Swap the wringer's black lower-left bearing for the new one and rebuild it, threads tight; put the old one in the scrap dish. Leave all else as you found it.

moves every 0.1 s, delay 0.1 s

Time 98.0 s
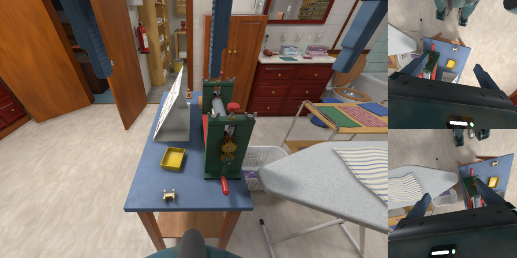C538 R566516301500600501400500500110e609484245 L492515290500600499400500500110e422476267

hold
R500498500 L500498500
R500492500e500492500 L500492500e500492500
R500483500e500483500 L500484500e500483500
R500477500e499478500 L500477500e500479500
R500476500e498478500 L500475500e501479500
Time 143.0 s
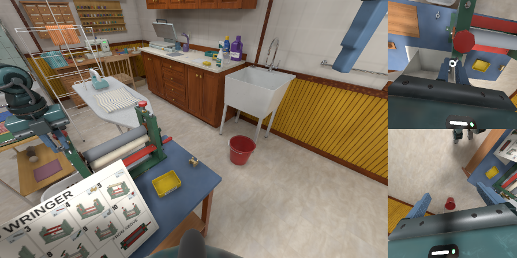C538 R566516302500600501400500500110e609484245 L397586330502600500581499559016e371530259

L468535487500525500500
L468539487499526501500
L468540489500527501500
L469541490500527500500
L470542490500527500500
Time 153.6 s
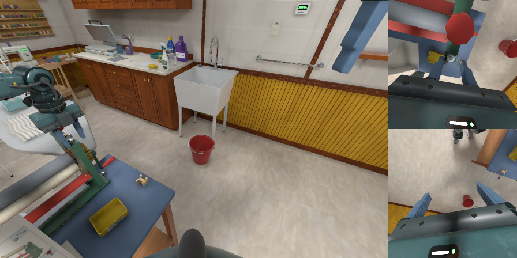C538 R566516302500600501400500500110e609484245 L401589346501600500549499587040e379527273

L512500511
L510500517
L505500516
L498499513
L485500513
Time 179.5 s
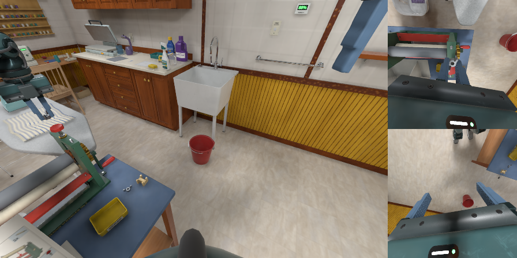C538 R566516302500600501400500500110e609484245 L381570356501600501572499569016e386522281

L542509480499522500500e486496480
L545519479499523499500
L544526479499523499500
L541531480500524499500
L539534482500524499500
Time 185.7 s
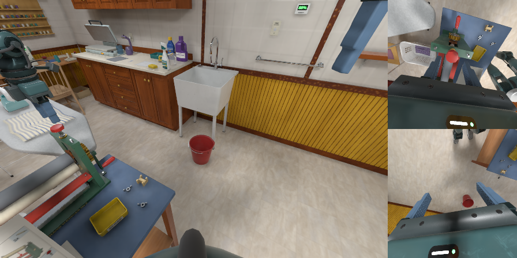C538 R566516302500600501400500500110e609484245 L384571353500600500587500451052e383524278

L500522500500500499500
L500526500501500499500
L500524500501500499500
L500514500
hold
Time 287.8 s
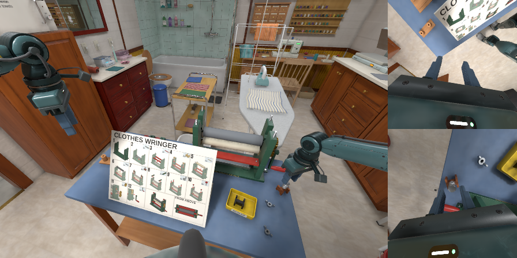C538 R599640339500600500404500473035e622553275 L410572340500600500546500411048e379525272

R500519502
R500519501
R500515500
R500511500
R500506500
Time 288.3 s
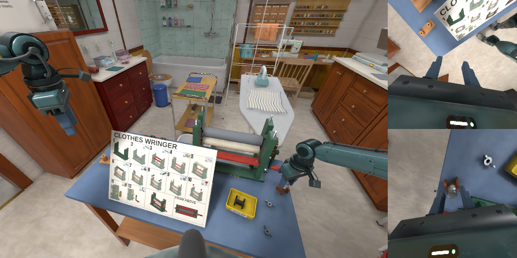C538 R598649340500600500404500473035e619557278 L410572340500600500546500411048e379525272

hold
hold
R500500500500500500464
hold
hold
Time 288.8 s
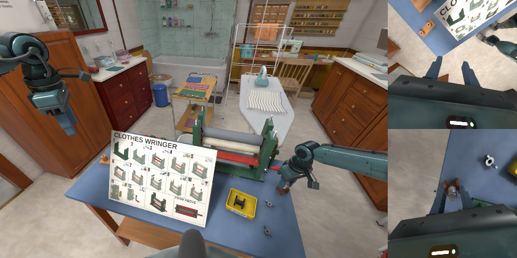C538 R599650340500600500404500473025e619557278 L410572340500600500546500411048e379525272

hold
hold
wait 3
R500492501500501500500
R500483502e503490499
R501472505500504500500e504485499
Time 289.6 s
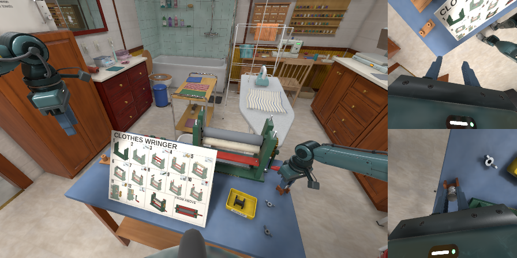C538 R599648340500600500403500474020e620556277 L410572340500600500546500411048e379525272

R501463508499507500500
R501456510499508501500
R501452511500508501500
R500451512500508500500
R498451513500509500500
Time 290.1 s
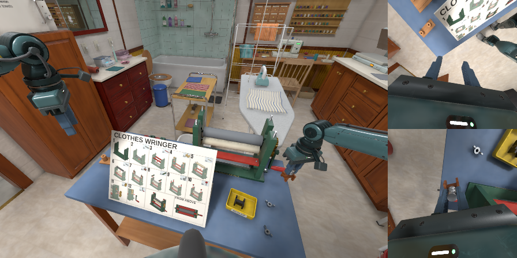C538 R599625345499600500401499487020e622547276 L410572340500600500546500411048e379525272

R497452514500509500500e497483506
R496452515500508500500e494482510
R493453515499508500500e491482511
R491454517500509499500
R488455519500509499500
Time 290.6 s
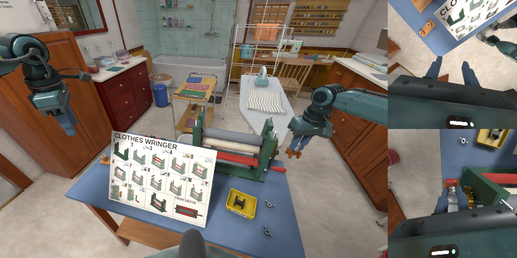C538 R596595354500600500400500506020e618537282 L410571340500600500546500411048e379525272

R485457520500508500500
R481464521500508500500
R477471522500508500500
R475483521500507500500
R477495518500506500500
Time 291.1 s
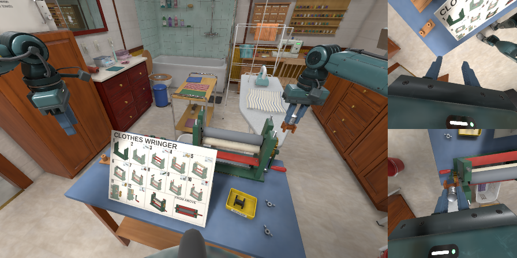C538 R586578364500600500402500520020e606531293 L410571340500600500546500411048e379525272

R483505512500504500500
R490509506501502500500
R495509503501502500500
R497506501
R498503501
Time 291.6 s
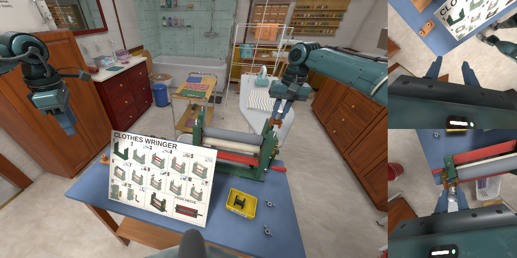C538 R579581369500600500403500526020e601532297 L410571340500600500546500411048e379525272

hold
hold
hold
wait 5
R501501503
R502503506
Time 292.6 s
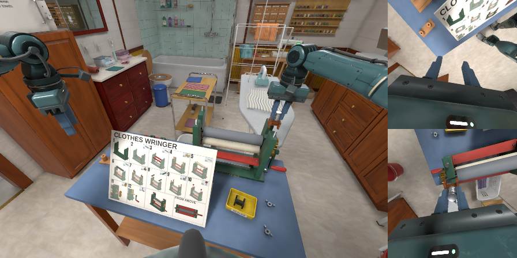C538 R579581370500600500403500526020e600533297 L410571340500600500546500411048e379525272

R501506505e495499504
R501508502500500499500
R501511501
R500515500
R500518499
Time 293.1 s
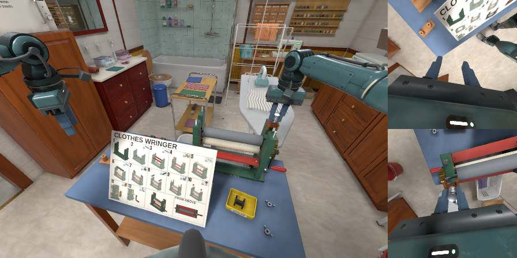C538 R580588371500600500403500526020e599534298 L410572340500600500546500411048e379525272

R500520499
R500520499
R500520499
R500517498
R500514497
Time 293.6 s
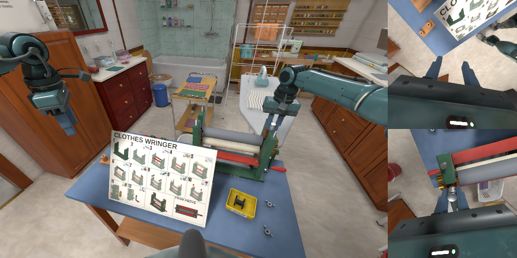C538 R579598370500600500403500526020e600539298 L410572340500600500546500411048e379525272

R500511498
R500510499
R500510500
R500509500
R500505500
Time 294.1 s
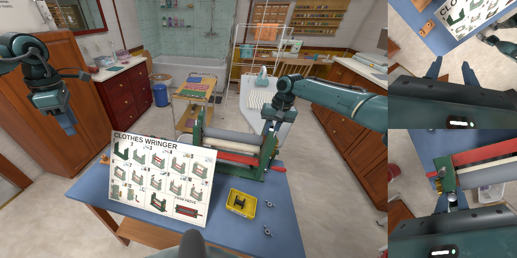C538 R579603370500600500403500526020e601542298 L410572340500600500546500411048e379525272

R500502500
hold
hold
R500501500499500500514
hold
R500501500
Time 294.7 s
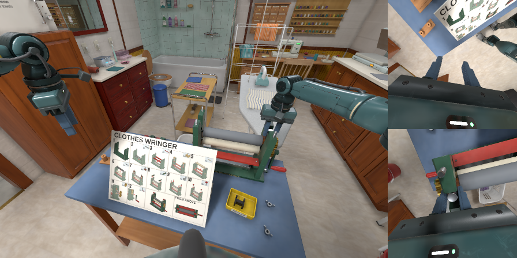C538 R579604370500600499403501526034e600542298 L410572340500600500546500411048e379525272

hold
R500493500
R500482501e500489499
R500473500e501483498
R500468499e501485498
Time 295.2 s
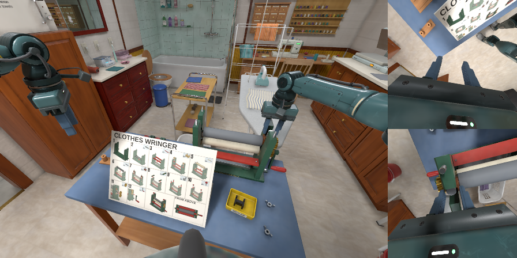C538 R579597370500600500403500526034e600538298 L410572340500600500546500411048e379525272

R500465494e505485495
R500462485
R500463474
R500465466500500501500
R500471466
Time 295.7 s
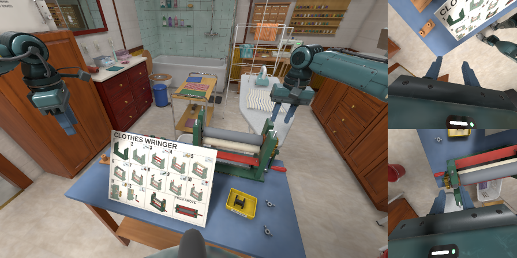C538 R579575357500600500403500526034e609530290 L410571340500600500546500411048e379525272

R500479470
R500488480
R500495491
hold
hold
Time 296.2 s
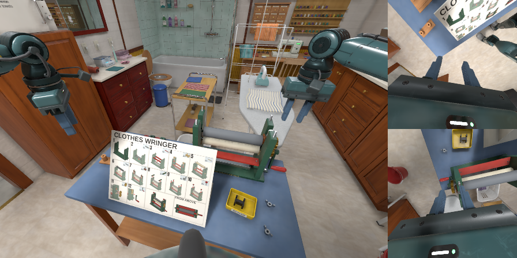C538 R580570350500600500403500526034e615528284 L410571340500600500546500411048e379525272

hold
hold
B500501498
B499504490
B499509479
B498513468
